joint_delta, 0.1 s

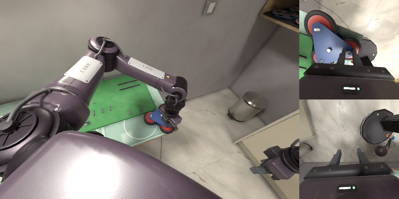R joints 119 69 -126 126 -76 3 89, 371 -291 974, 0 1 -100, -82 57 0, 50. L joints 85 28 -110 102 -69 -9 -41, 413 88 855, 0 0 -100, -41 -91 0, 21. Torso joints 774. Base. Head 30 54. Camera 119 35 1476, 51 30 -81, 50 -87 0

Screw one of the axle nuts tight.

L465512543496471477765500 B500500500 E500500
